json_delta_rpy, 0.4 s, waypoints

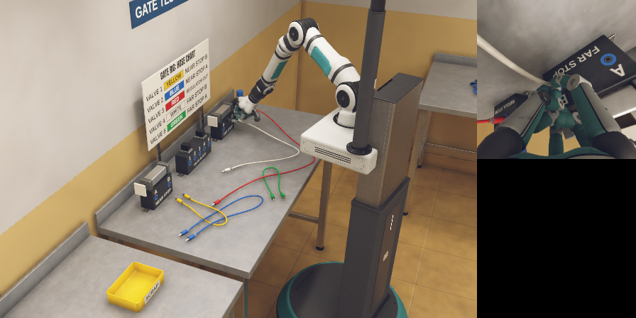R 737 -155 915, 58 15 -80, 78 20 60, 18, tips 0 22 111, 10 -16 145, -15 -16 85, 3 -6 130, -10 -16 144. Base. Camera -715 1764 2131, 51 -69 -52, -80 -60 0

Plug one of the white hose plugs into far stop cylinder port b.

{"arm": {"position": {"x": -0.7, "y": -0.2, "z": -3.3}, "rotation": {"roll": 0.2, "pitch": -1.3, "yaw": 0.2}, "grip": 0.19, "thumb": {"thumb_x": 0.0, "thumb_y": 6.4, "thumb_z": -11.1}, "index": {"index_x": -14.9, "index_y": 15.2, "index_z": -9.9}, "middle": {"middle_x": 3.4, "middle_y": -0.6, "middle_z": 7.5}, "ring": {"ring_x": 8.8, "ring_y": -9.8, "ring_z": -16.2}, "little": {"little_x": 13.2, "little_y": 15.5, "little_z": -8.9}}, "base": {"forward": 0.4, "left": 0.1, "turn_left": 0.0}}
